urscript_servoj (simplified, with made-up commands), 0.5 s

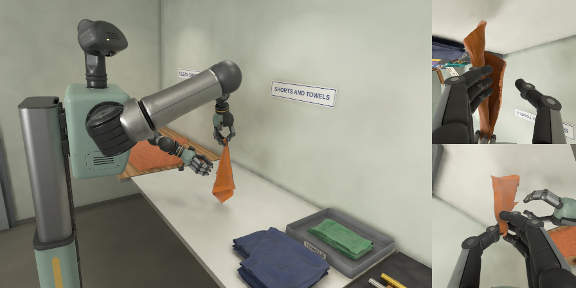R joints 116 8 -101 87 -70 13 25, 577 73 362, 24 19 -95, -84 54 -10, 0, tips 0 -6 143, 23 1 144, 0 12 147, -23 3 145. L joints 67 71 -108 128 15 -28 -31, 546 168 203, 78 -46 -42, 56 82 14, 40, tips 0 30 144, 23 -29 146, 0 -29 147, -23 -28 147. Torso joints 805. Base. Camera -1 -997 722, 43 85 -30, 90 -43 5
right: servoj([2.0179, 0.1320, -1.7549, 1.5249, -1.2286, 0.2330, 0.4439])
right: rq_move(255)
right: set_thumb([0.000, -0.006, 0.143])
right: set_index([0.023, 0.001, 0.144])
right: set_middle([0.000, 0.012, 0.147])
right: set_ring([-0.023, 0.003, 0.145])
left: servoj([1.1615, 1.2364, -1.8887, 2.2333, 0.2701, -0.4936, -0.5371])
left: rq_move(173)
left: set_thumb([0.000, 0.030, 0.144])
left: set_index([0.023, -0.029, 0.146])
left: set_middle([0.000, -0.029, 0.147])
left: set_ring([-0.023, -0.028, 0.147])
set_torso([0.805])
set_base([0.000, 0.000, 0.0000])

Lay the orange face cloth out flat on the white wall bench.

right: servoj([2.0190, 0.1319, -1.7536, 1.5271, -1.2295, 0.2328, 0.4462])
right: set_thumb([0.000, 0.000, 0.140])
right: set_index([0.023, 0.002, 0.144])
right: set_middle([0.000, 0.003, 0.144])
right: set_ring([-0.023, 0.004, 0.145])
left: servoj([1.1874, 1.0821, -1.8998, 2.1004, 0.2644, -0.5194, -0.4784])
left: rq_move(193)
left: set_thumb([0.000, 0.025, 0.143])
left: set_index([0.023, -0.025, 0.146])
left: set_middle([0.000, -0.024, 0.146])
left: set_ring([-0.023, -0.024, 0.146])
set_base([0.000, 0.000, 0.0002])
